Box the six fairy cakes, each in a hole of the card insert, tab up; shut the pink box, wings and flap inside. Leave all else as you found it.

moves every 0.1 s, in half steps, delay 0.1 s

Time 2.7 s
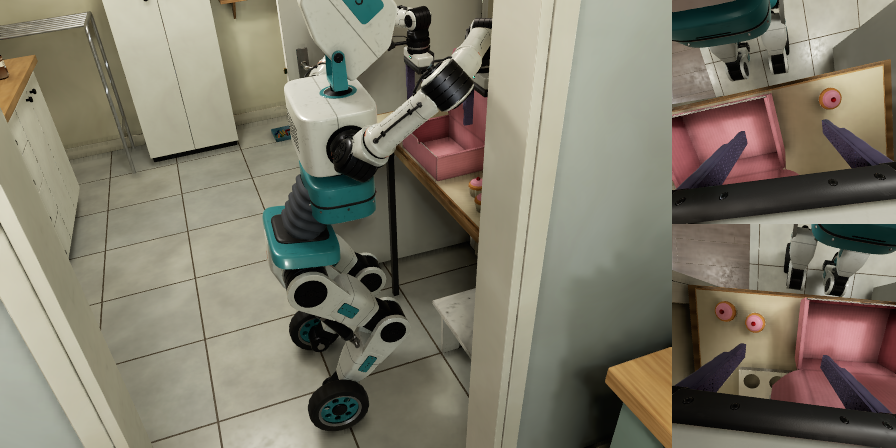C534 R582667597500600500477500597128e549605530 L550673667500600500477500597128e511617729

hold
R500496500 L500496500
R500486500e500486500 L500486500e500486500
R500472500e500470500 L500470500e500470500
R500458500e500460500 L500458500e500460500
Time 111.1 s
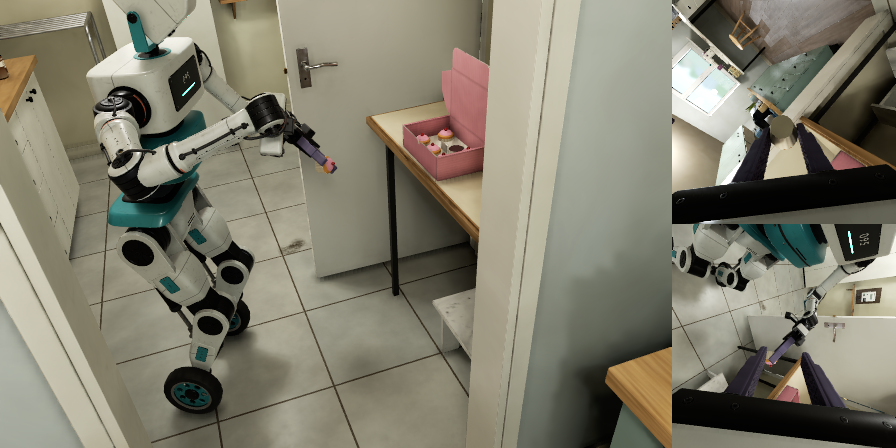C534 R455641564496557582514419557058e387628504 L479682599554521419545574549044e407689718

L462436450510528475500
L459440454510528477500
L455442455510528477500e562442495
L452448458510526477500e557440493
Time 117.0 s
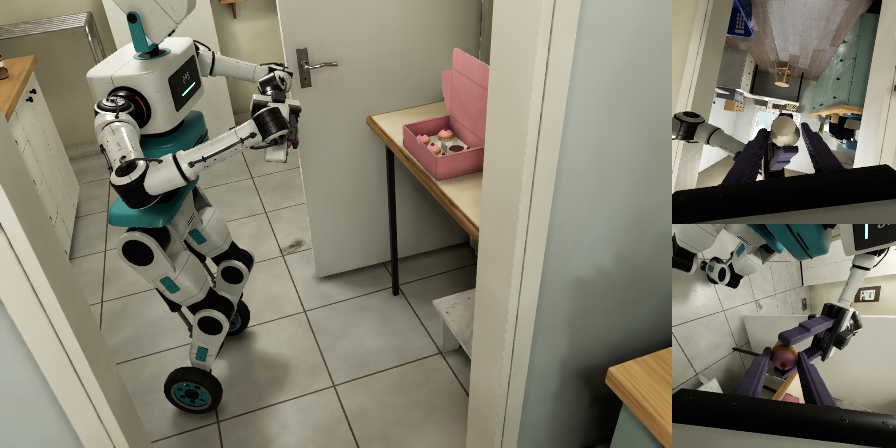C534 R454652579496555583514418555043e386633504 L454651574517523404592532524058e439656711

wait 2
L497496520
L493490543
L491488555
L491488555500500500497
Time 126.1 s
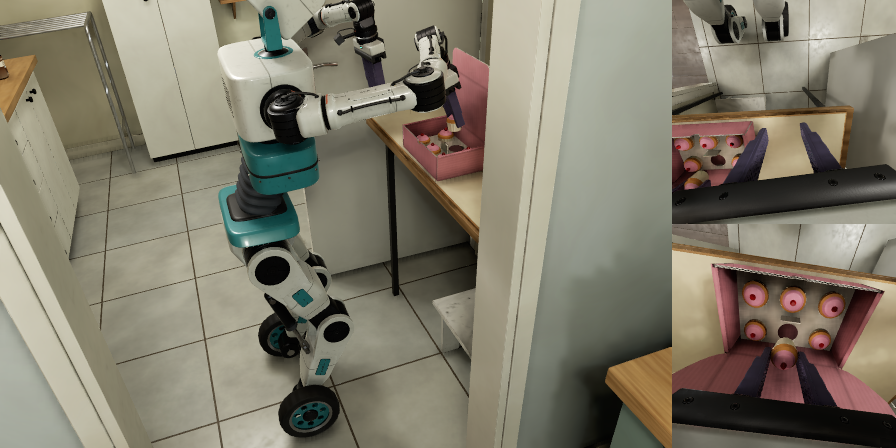C534 R575675636532594510471500596043e541616556 L520664677514599504462502593055e470618734

hold
R500498500
hold
hold
hold
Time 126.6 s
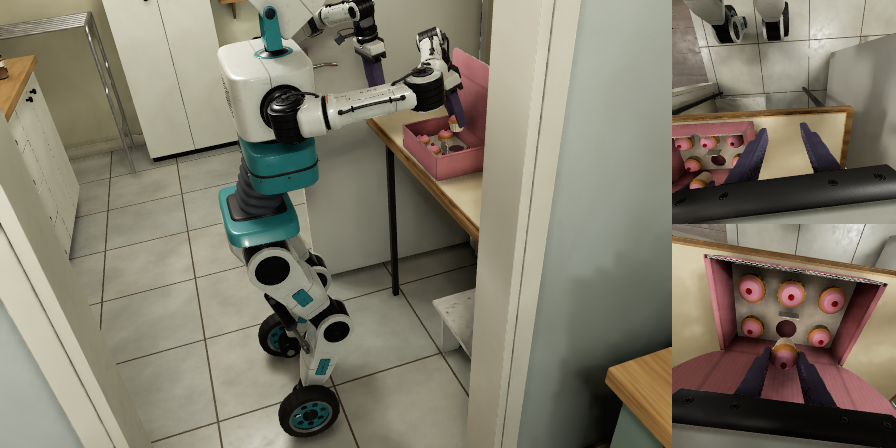C534 R576675637533594510471500596043e541617557 L520664677514599503462502593055e470618734

R499498498
hold
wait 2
R501518502
R501540502
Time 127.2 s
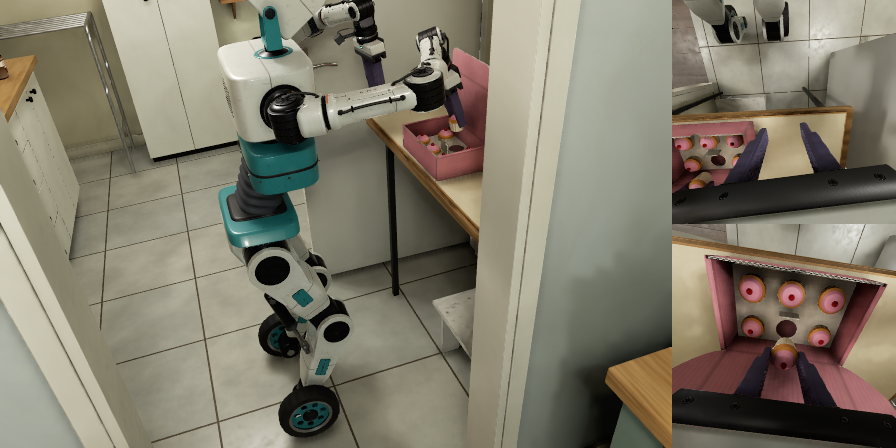C534 R576675637533594510471500596043e541617557 L520664677514599503462502593055e470618734

R501556502
R503560501
R501550502
R500540500
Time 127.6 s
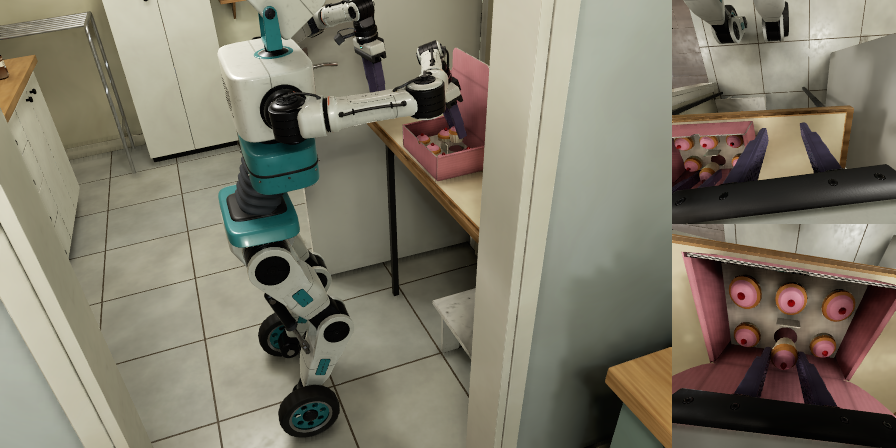C534 R577686638533594510471500596043e542622557 L520664677514599503462502593055e470618734

R500534500
R500528500500500500509
R500516500
R500506500
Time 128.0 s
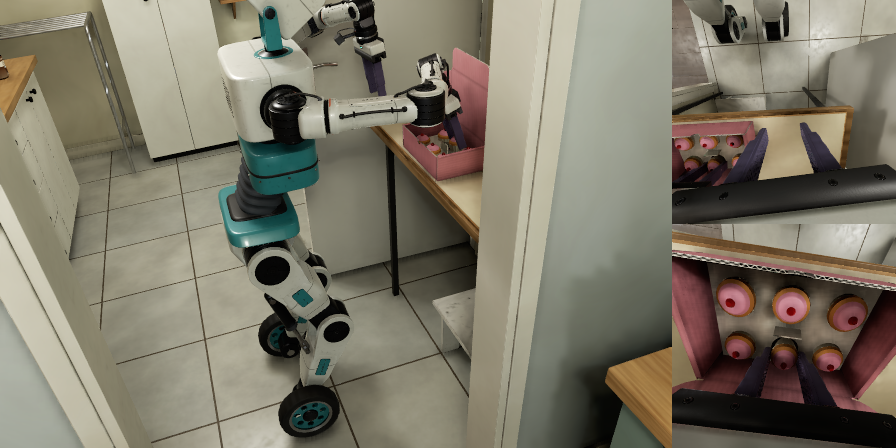C534 R577694638533594510471500596043e542627557 L520664677514599503462502593055e470618734

hold
hold
hold
R500472500e499478498 Le500498500
R500444500
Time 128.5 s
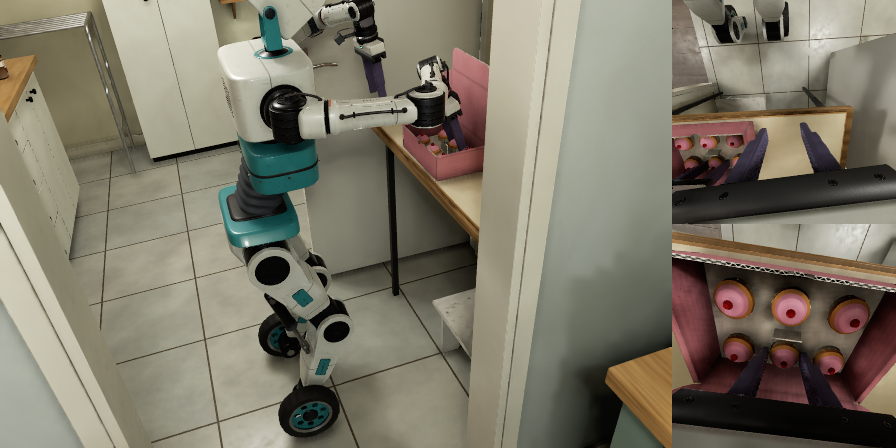C534 R577695638533594510471500596052e542627557 L520664677514599503462502593055e470618734

R498426501
R490424497
R459446488
R426476479e498480473
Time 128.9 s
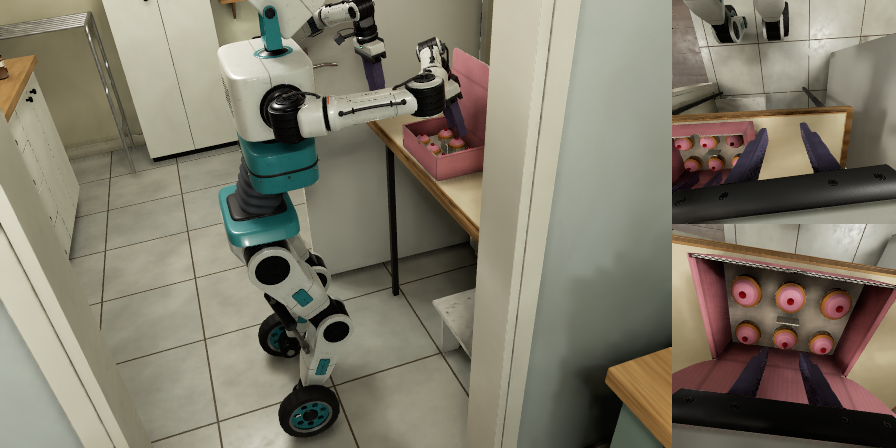C534 R576680638533594510471500596052e541619557 L520664677514599503462502593055e470618734

R430498480498500505500
R453514484495500510500
R482530492497500510500
R504540499
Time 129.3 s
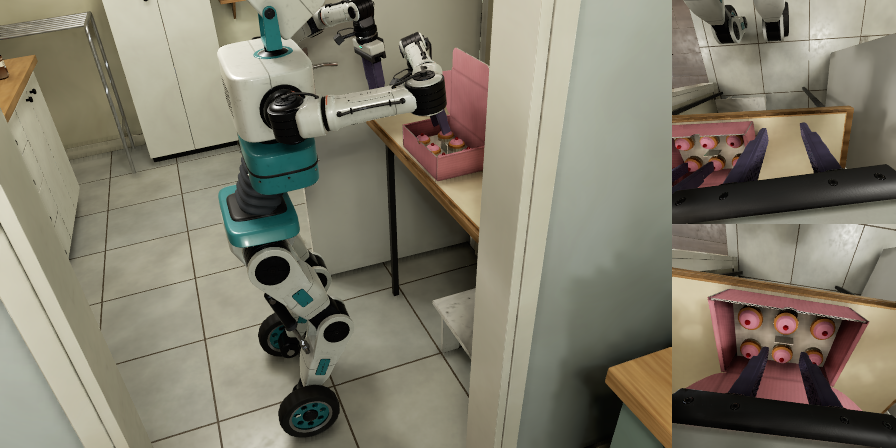C534 R562678633530595509471500596052e541617552 L520664677514599503462502593055e470618734

R512546504
R513546506
R512544504
R512538504
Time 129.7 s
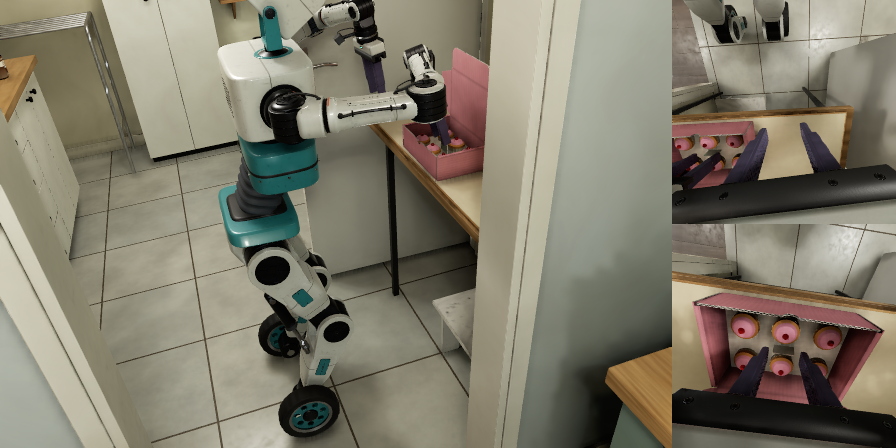C534 R564687634528596508471500596052e542623553 L520664677514599503462502593055e470618734

R507524502
R503508501
hold
R500500500500500500486
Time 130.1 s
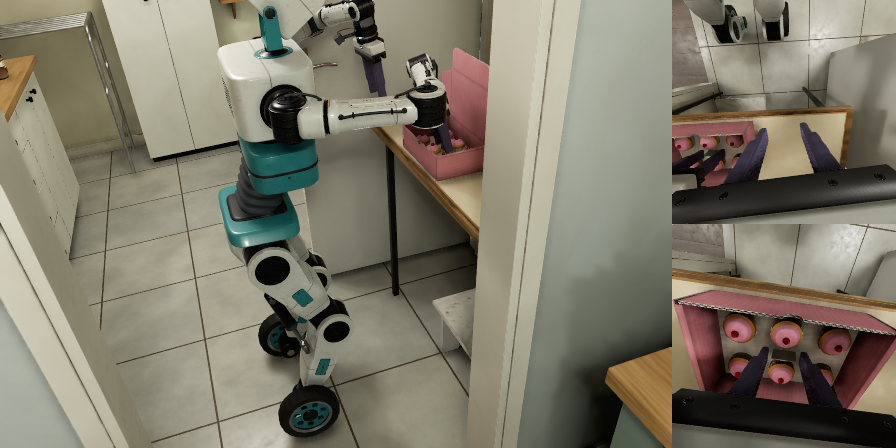C534 R566693634528596509471500596052e542625554 L520664677514599504462502593055e470618734

hold
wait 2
R498500501
hold
hold
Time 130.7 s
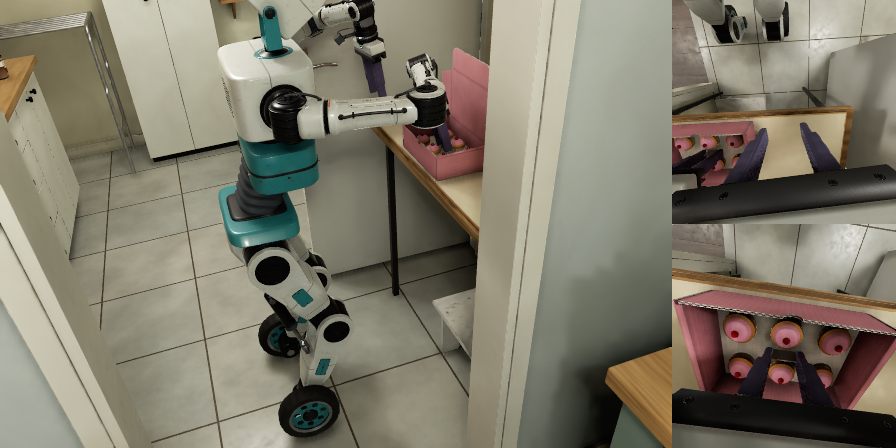C534 R566693634528596508471500596040e542625554 L520664677514599503462502593055e470618734

R502500499
hold
hold
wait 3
R501500497500502500500
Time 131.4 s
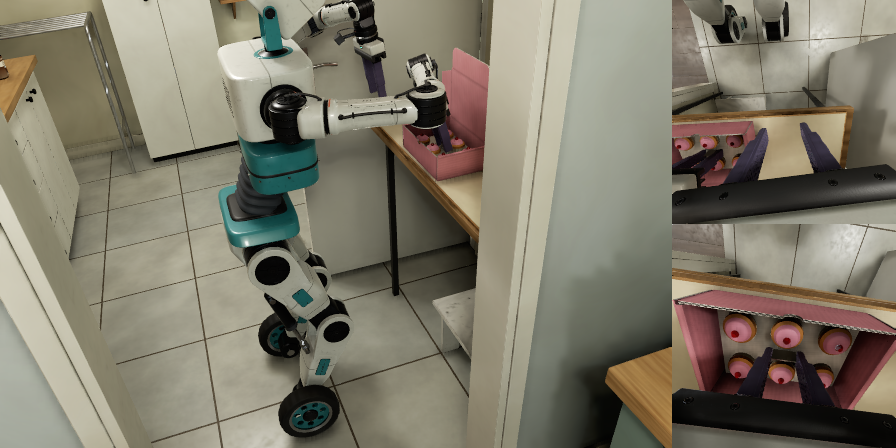C534 R566693634528596509471500596040e542626553 L520664677514599503462502593055e470618734

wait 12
R500502500500500500512
hold
hold
hold
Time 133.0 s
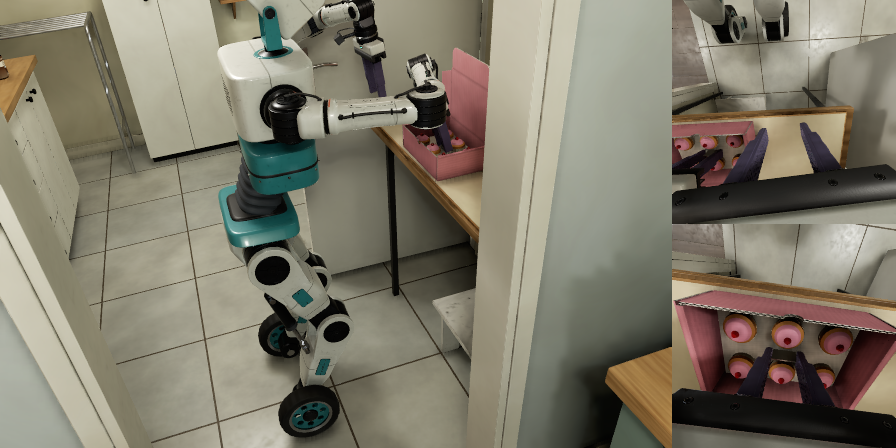C534 R566693634528596508472500596040e542626553 L520664677514599503462502593055e470618734

hold
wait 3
R499498503
R499498503500500500487
hold
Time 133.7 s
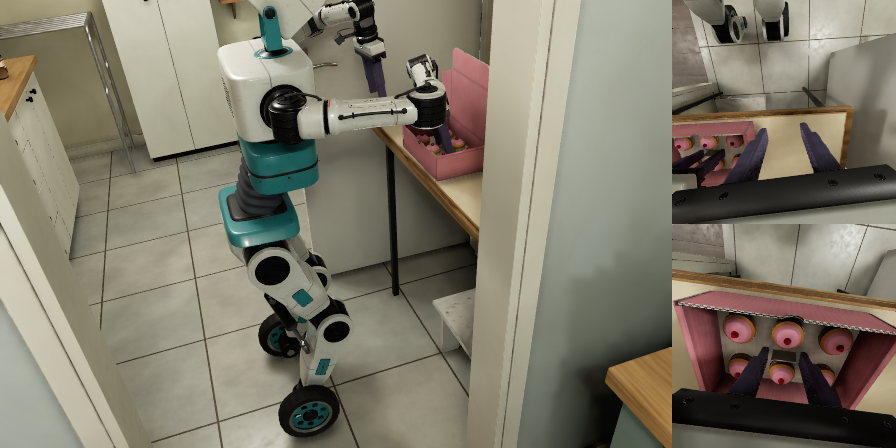C534 R566693634528596508472500596052e542626554 L520664677514599503462502593055e470618734

hold
hold
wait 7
R501500497
hold
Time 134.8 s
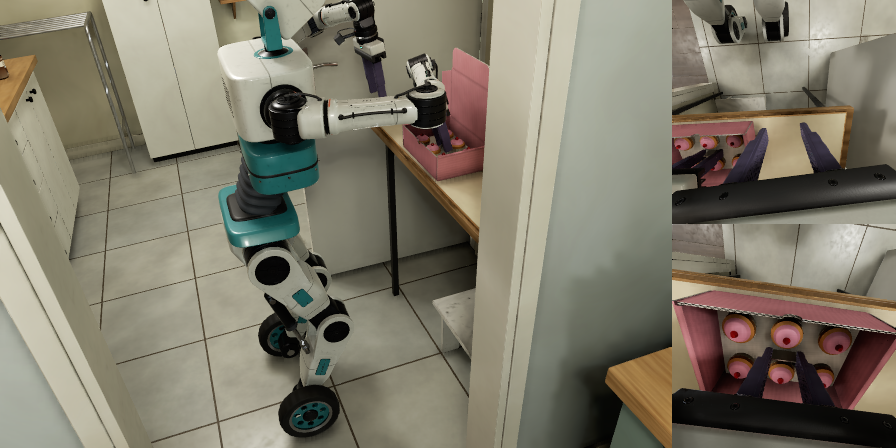C534 R566693634528596508472500596040e542626554 L520664677514599503462502593055e470618734

hold
hold
hold
R500500500500500500511
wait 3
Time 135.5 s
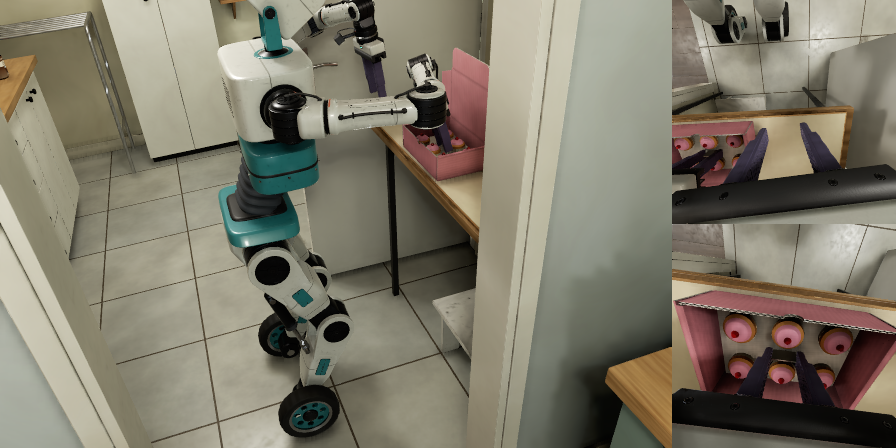C534 R566693634528596508472500596041e542626553 L520664677514599503462502593055e470618734

hold
hold
R499500503
R500500504
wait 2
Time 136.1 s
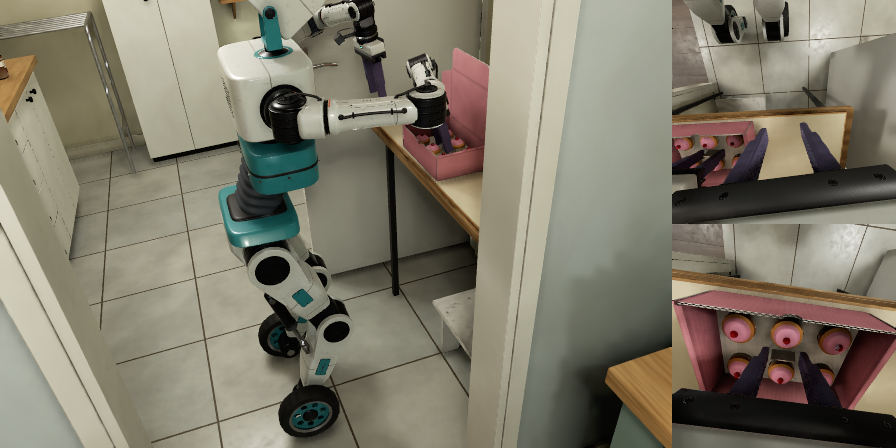C534 R566693634528596508472500596051e542626554 L520664677514599503462502593055e470618734

R498500501
hold
hold
hold
R500500500500500500493
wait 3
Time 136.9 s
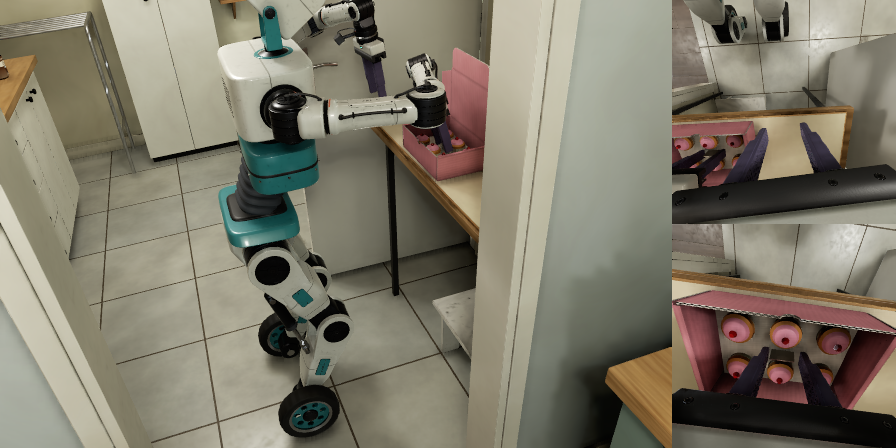C534 R566693635528596508472500596051e542626554 L520664677514599503462502593055e470618734

hold
hold
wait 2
R500502500500500500509 L508500503501510497485
L519498505502522495500
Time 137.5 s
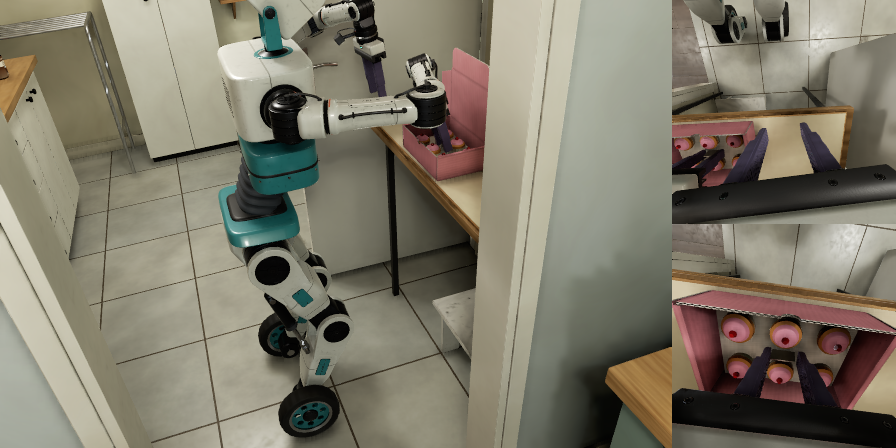C534 R566693635528596508472500596044e542626554 L520664677514599503463502593055e470618734

R500500500 L538494509503536492500
R500494500e500492500 L556488511502548489500
R500472500e499480498 L571480513502554489500
R502448499500498500487e499472498 L581474516502554489500
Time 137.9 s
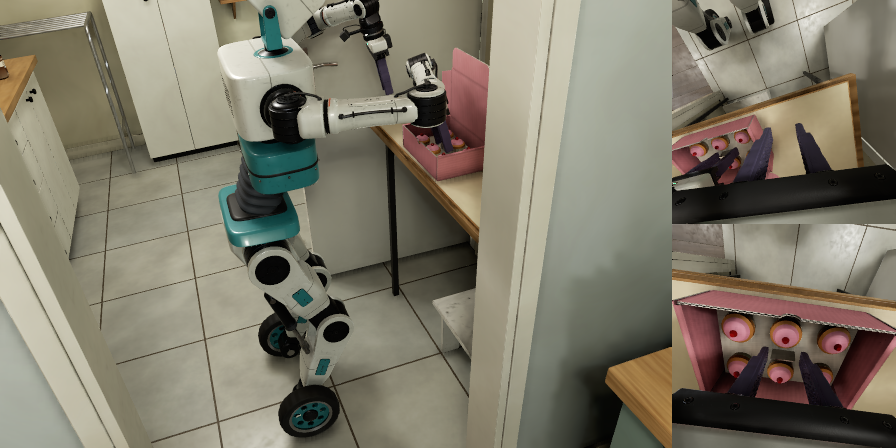C534 R566692635528596508472500596053e542625554 L530662679521598500493502600040e470619735

R505428492500494500500e498466490 L574474514500554489500
R508422482498488501500e497462480 L564476516498556490500
R517432459498470501500e494470451 L556480517498556490500
R527446436499456503500 L552482519498554490500
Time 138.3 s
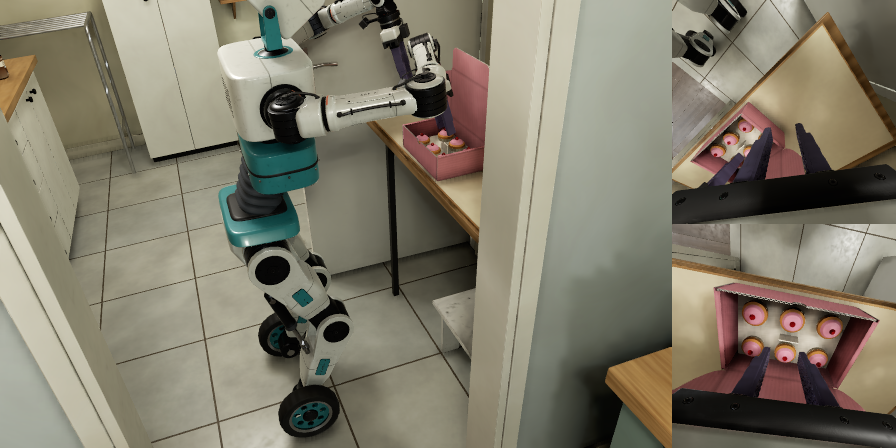C534 R567676632527596510464501593040e541618552 L545656683525596489535502594040e473619733

R530456422499448503500 L550484517496554489500
R531462418501446502500 L549486516495556491500
R531464418498446501500 L547488512495556491500
R532466415496446501500 L548488507495556491500
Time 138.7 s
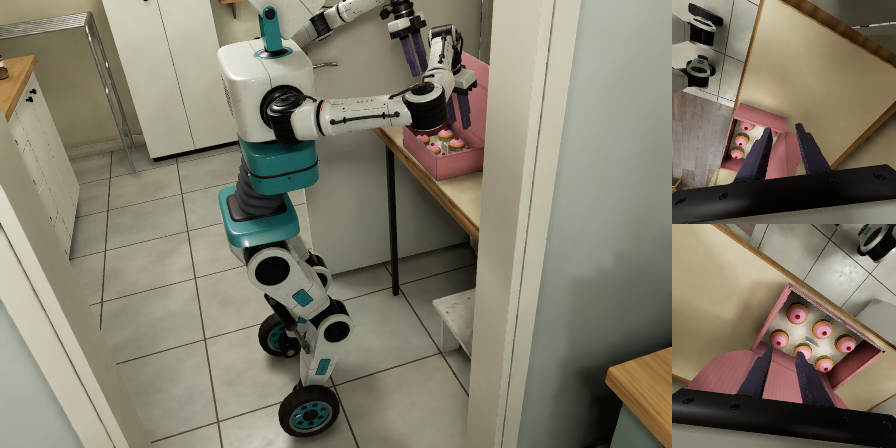C534 R574667614520596520431500572040e539616533 L556653687524594475570502571040e476620730

R534464414496446501500 L548488503495554491500
R534460416496444501500e485488465 L550488496493552494500
R538452426494444502500 L543494484496540495500
R543448439493446503500 L532498477497528497500
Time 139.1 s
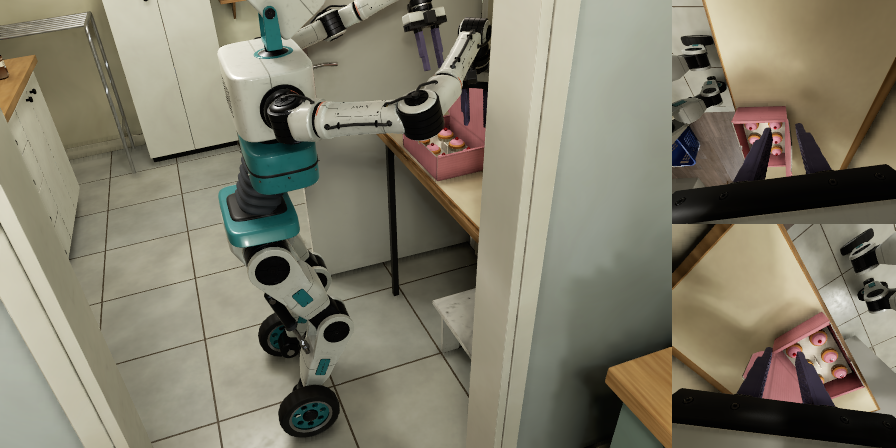C534 R582658596510597524407500538040e534616521 L567651687515591461592501538040e486619721

R545450466490446502500 L518500487499514498500
R547456493491446499500
R543464518491446499500
R538470533492450497500
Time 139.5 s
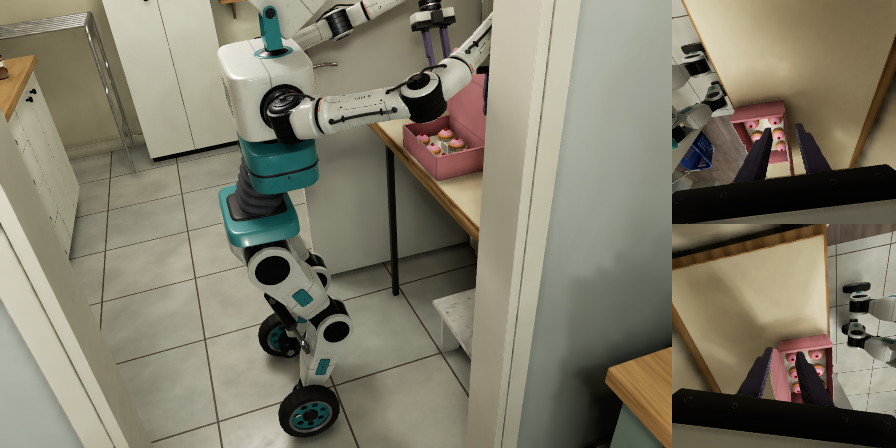C534 R592647590499598521400499497040e537610531 L570651684512591459596500529040e492617714

R525482544494460496500
R512492547495474498500
R504496533497486497500
hold
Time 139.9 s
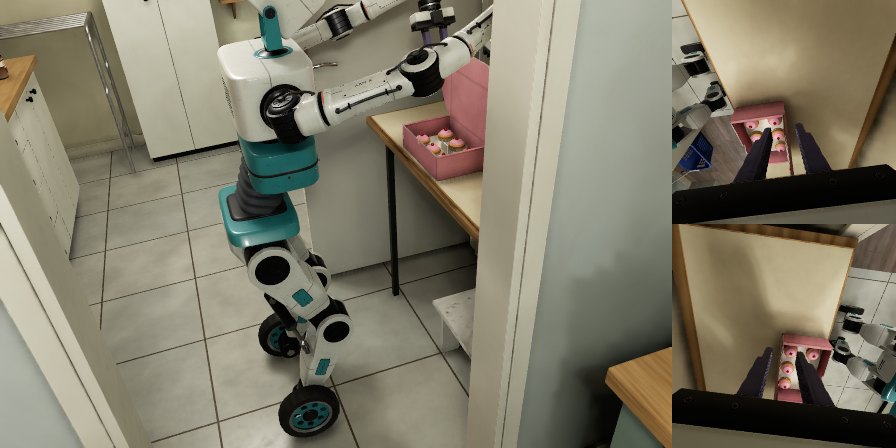C534 R596644599494598517404499471040e539605552 L570651684512591460595500530040e492617714

hold
hold
hold
hold
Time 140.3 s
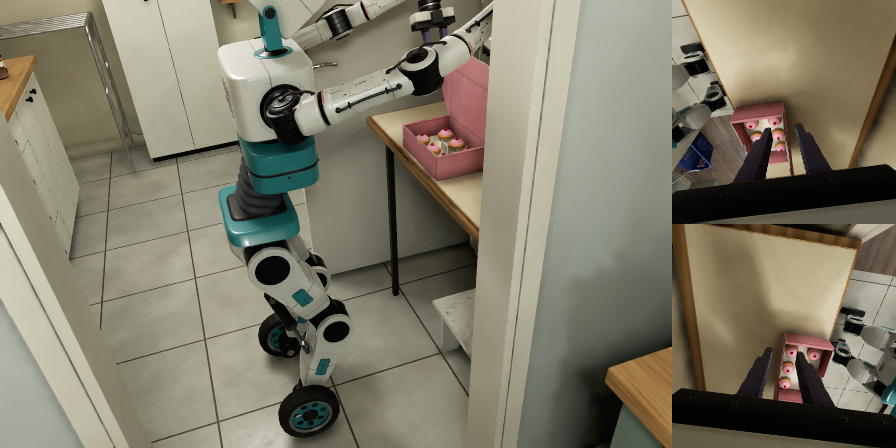C534 R596644600495598517405500470040e539604553 L570651684512591460595500530040e492617714

hold
R501502502 L497500499
hold
hold
hold
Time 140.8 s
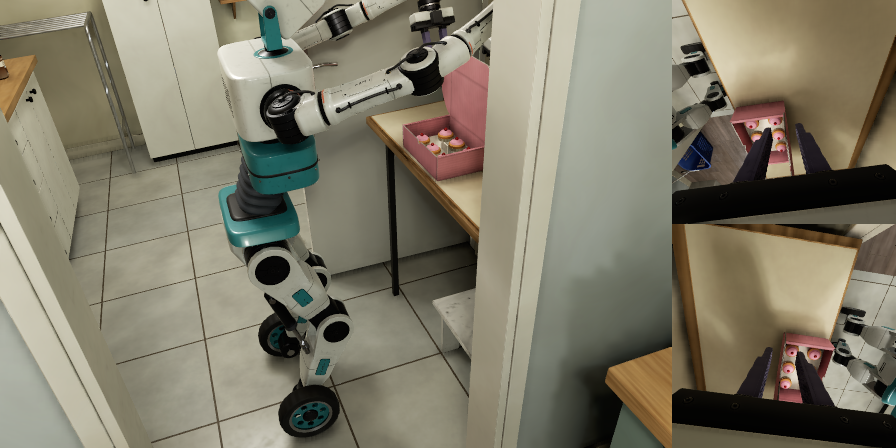C534 R596644600495598517404500470040e539605553 L570651684512591460595500530040e492617715

R499514503 L502514495
R498530505 L504528488
R498540505 L507538485500502500500
R498544505 L508540482
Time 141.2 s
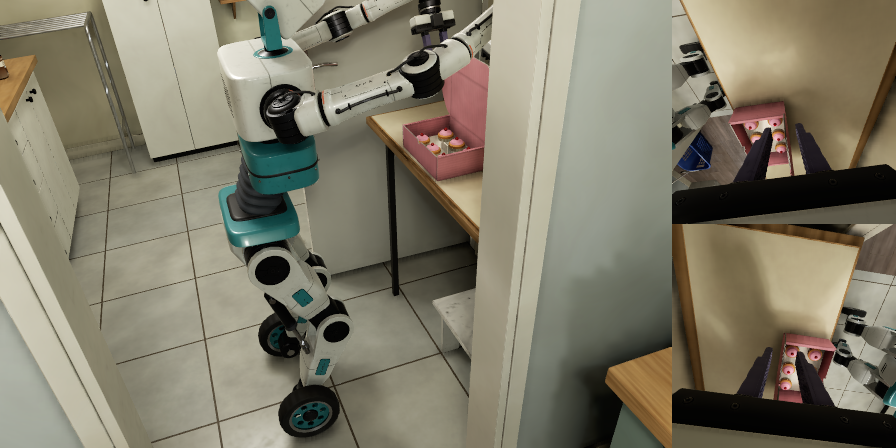C534 R596647600495599516404500470040e539607552 L570654683512591460595500530040e492619715

R498540505e502516484 L506538483e501514502
R498534505501502502500 L503532486
R497518503 L502516493
R499506503500500500500
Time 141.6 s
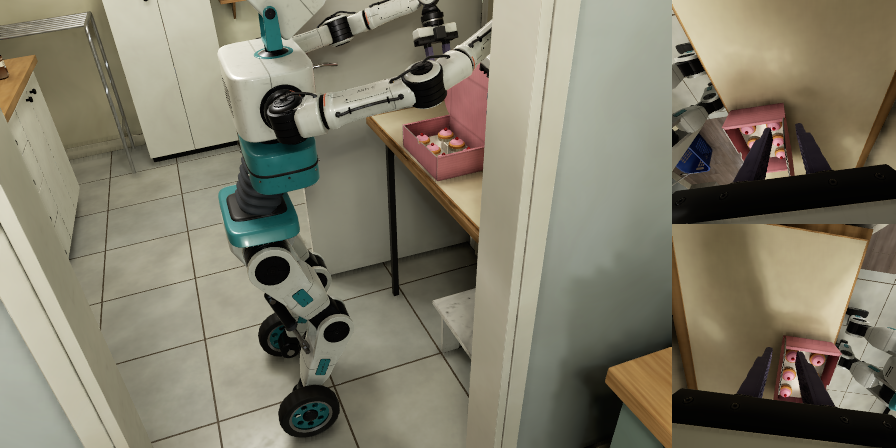C534 R595656602495598517404500471040e540611548 L572662679512591460596500529040e492622715

hold
R500500500500500500460 L500500500500500500460
hold
hold
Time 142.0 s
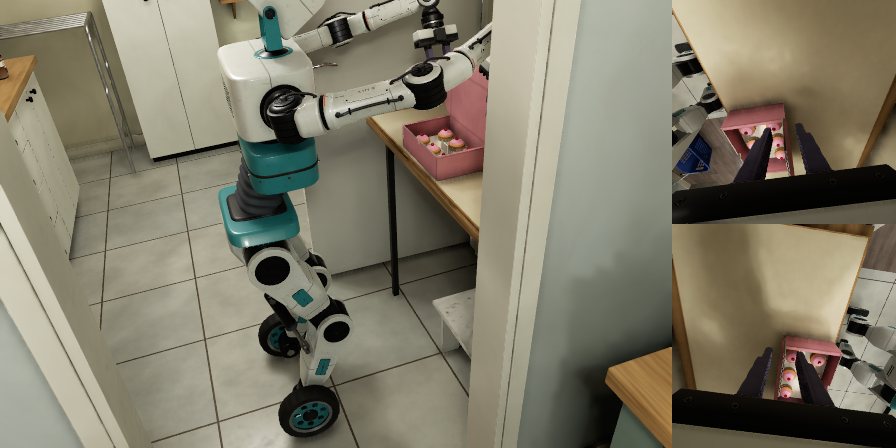C534 R595657602495598517404500471040e540611548 L572662679512591460596500529040e492623715

hold
hold
hold
hold
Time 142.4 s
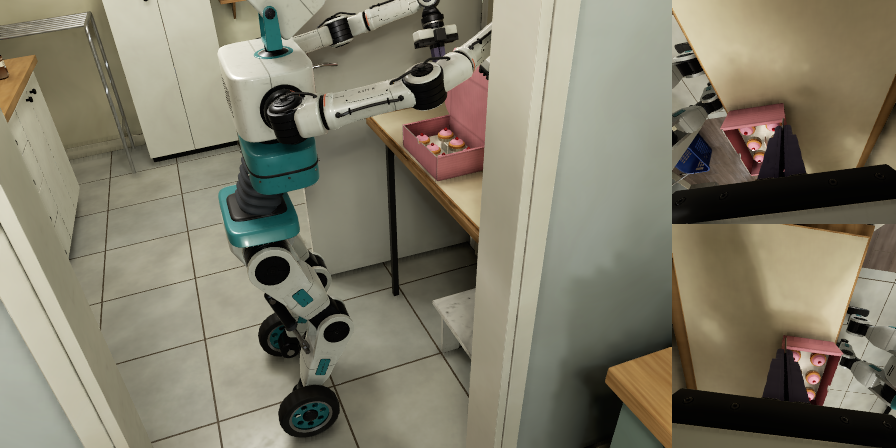C534 R595657602495598517404500471002e540611548 L572662679512591460596500529003e492623715

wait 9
R499500498
hold
hold
R495500498500510500500 L495500498500490500500
R490500497500522500500 L492500497500478500500
R486502497500534500500 L486500492500466500500
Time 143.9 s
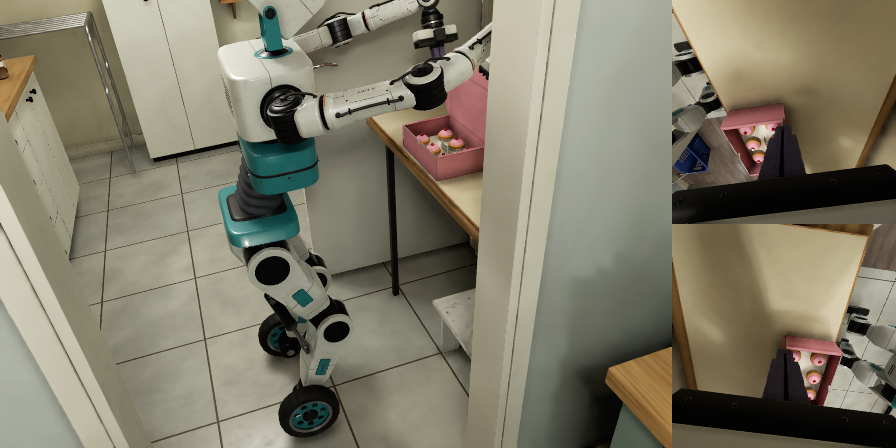C534 R595657602496598517403500474002e540611547 L572662679514591460595500532002e491623716

R482502498500544500500 L481500490498456501500
R479502502501548502500 L480500488498452501500
R479502502499550503500 L482500486499450503500
R480502503499552503500e493494477 L484502485499450503500
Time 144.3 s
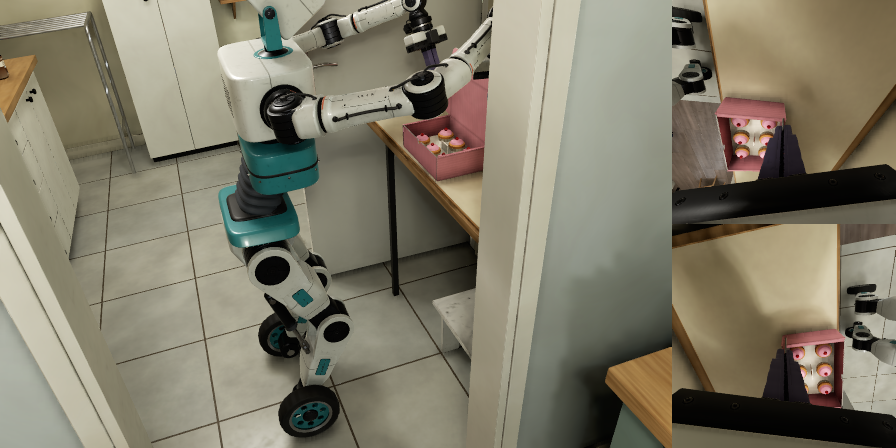C534 R591657601502598518400501505002e539613539 L568662677526590466580499560002e484626724

R481502505499552503500 L485502482499450503500
R481502507499550503500 L487502482499450503500
R482502509499550503500 L488502481499450503500e500488500
R483504511499550503500 L490502480499450503500e508480493
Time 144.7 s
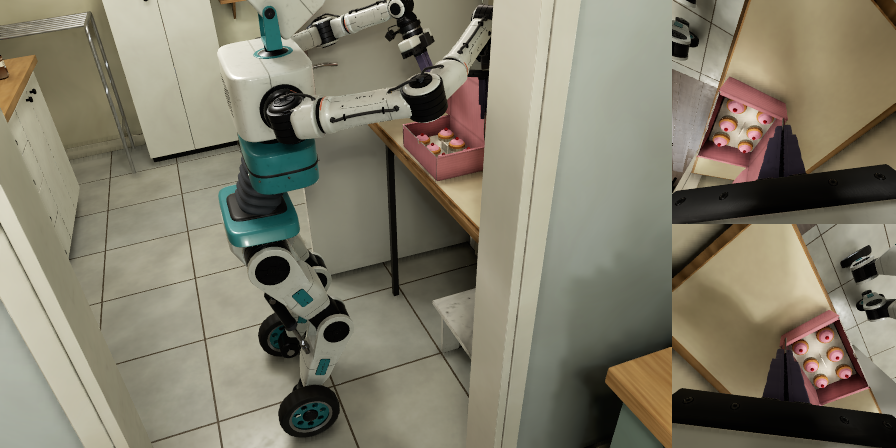C534 R587657602508598516409501542002e538612534 L565663673537590478552499586002e480625727

R483504513499550503500 L491502478499450503500e519482482
R484504515499550503500 L496502478501450502500
R487504516499550503500 L498502477499450503500
R487504518499550503500 L500502478499450503500
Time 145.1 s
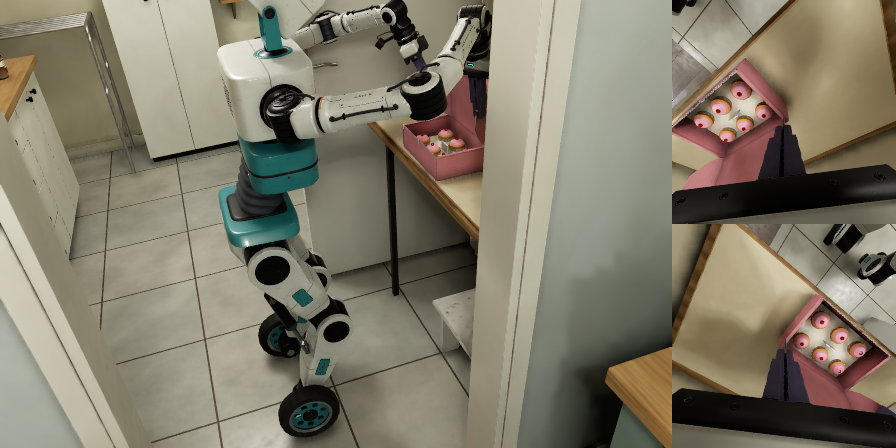C534 R583657605514598512432501574002e538611534 L563663668543590494516500599002e483622724

R487504518501550502500 L500504478500450500500
R487506516503546497500 L498506479500454496500
R483510511505538490500e497494493 L495510481502462489500
R476516505507526480500e491500465 L488516485505474479500
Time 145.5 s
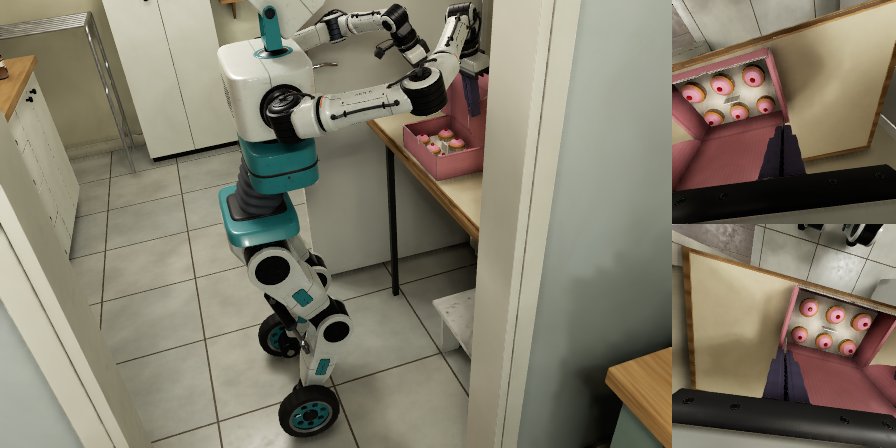C534 R581657608519598507464500593002e538610537 L563663663544589510478500598002e490620717

R471520498510514470500e487508449 L481522490508486471500
R469524492511504468500e485516444 L478524493509494467500
R471528492511500466500e485518450 L479526495511498466500
R473530491509500467500 L481528496511500466500
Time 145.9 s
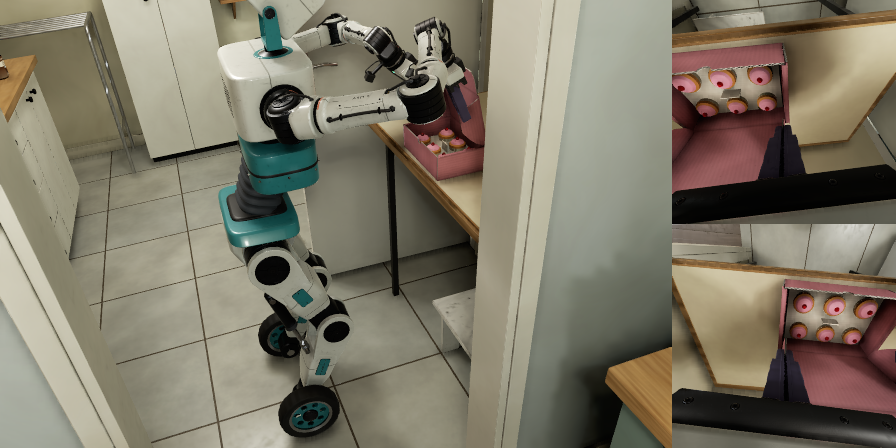C534 R575661608542590512476499597002e536611527 L559667661562576521466502594002e490623717

R475530490509500469500 L483526496511500468500
R480526493509500473500 L485524495509498473500
R485520495505502481518 L490518497507500480500
R490512497503502490500 L496510500505502492500
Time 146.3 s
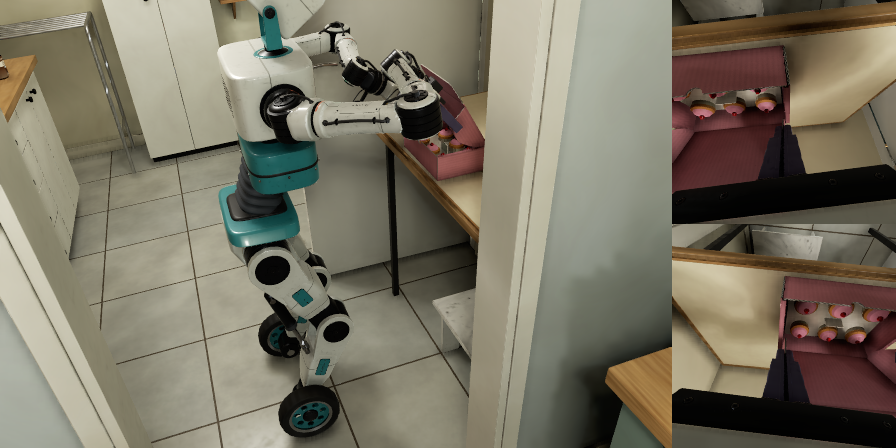C534 R570666607564575518475498597002e533616519 L555672660579555526467503594002e491629716

R496506500502500499500 L497504503504504499500e497492508
L499500503503504503500
R497498499
R483476496e496478501
